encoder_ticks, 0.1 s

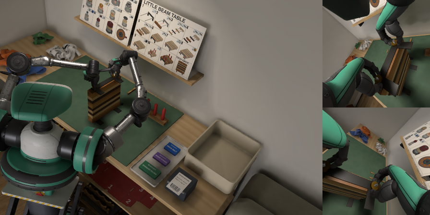R joints 110 33 -81 62 104 -72 -21, 653 -130 1082, 0 0 -100, 63 78 1, 21, tips 14 29 124, 24 65 125, 6 65 125, -10 42 56, -22 41 51. L joints 139 3 -111 84 95 -85 100, 523 -57 1082, 0 0 -100, -90 -43 0, 21, tips 15 -25 124, 23 -62 125, 6 -61 125, -10 -41 58, -22 -41 52. Torso joints 214. Base. Camera -799 -521 2232, 74 5 -67, 19 -97 14
3295,2419,1124,2754,3233,1232,1809,21,14,29,124,24,65,125,6,65,125,-10,42,56,-22,41,51,3634,2086,790,3003,3133,1079,3183,21,15,-25,124,23,-62,125,6,-61,125,-10,-41,58,-22,-41,52,214,0,0,2048

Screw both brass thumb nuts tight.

3299,2425,1117,2770,3219,1241,1848,6,16,42,121,22,57,123,6,60,123,-11,42,56,-21,41,51,3633,2098,793,3014,3125,1094,3161,7,16,-39,121,23,-58,123,6,-57,123,-10,-41,57,-21,-41,52,214,0,0,2048
